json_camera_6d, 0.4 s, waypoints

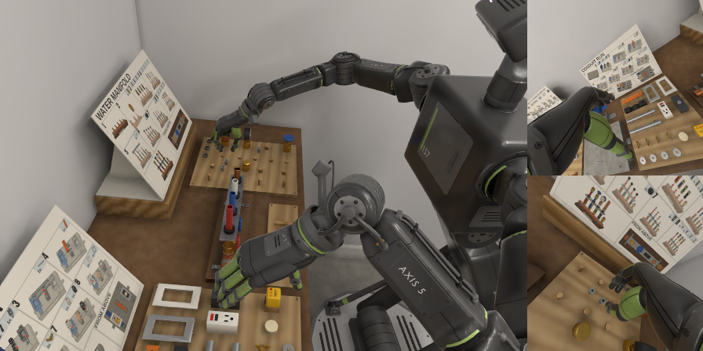R -122 -93 1284, -8 76 64, -100 -9 -2, 24, tips 15 27 124, 24 66 126, 7 66 125, -10 40 66, -21 39 60. L -4 174 609, -8 77 64, 99 1 11, 96, tips 15 12 123, 21 -106 124, 4 -106 125, -13 -107 122, -28 -104 102. Base. Camera 1635, 8 -77 -64
{"right": {"position": [-0.122, -0.093, 1.284], "rotation": [-0.049, 0.639, -0.768, -0.995, -0.094, -0.015], "gripper": 0.024, "thumb": [0.015, 0.027, 0.124], "index": [0.024, 0.066, 0.126], "middle": [0.007, 0.066, 0.125], "ring": [-0.010, 0.040, 0.066], "little": [-0.021, 0.039, 0.060]}, "left": {"position": [-0.004, 0.174, 0.609], "rotation": [-0.081, -0.641, 0.763, 0.994, 0.006, 0.110], "gripper": 0.096, "thumb": [0.015, 0.012, 0.123], "index": [0.021, -0.106, 0.124], "middle": [0.004, -0.106, 0.125], "ring": [-0.013, -0.107, 0.122], "little": [-0.028, -0.104, 0.102]}, "base": [0.000, 0.000, 0.000]}

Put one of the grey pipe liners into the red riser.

{"right": {"position": [-0.128, -0.054, 1.322], "rotation": [-0.050, 0.639, -0.767, -0.996, -0.089, -0.010], "gripper": 0.024, "thumb": [0.015, 0.027, 0.125], "index": [0.024, 0.066, 0.125], "middle": [0.006, 0.067, 0.125], "ring": [-0.010, 0.040, 0.067], "little": [-0.021, 0.039, 0.060]}, "left": {"position": [-0.004, 0.174, 0.608], "rotation": [-0.081, -0.642, 0.763, 0.994, 0.006, 0.111], "gripper": 0.096, "thumb": [0.015, 0.012, 0.123], "index": [0.021, -0.106, 0.124], "middle": [0.004, -0.106, 0.125], "ring": [-0.013, -0.107, 0.122], "little": [-0.028, -0.104, 0.102]}, "base": [0.000, 0.000, 0.000]}
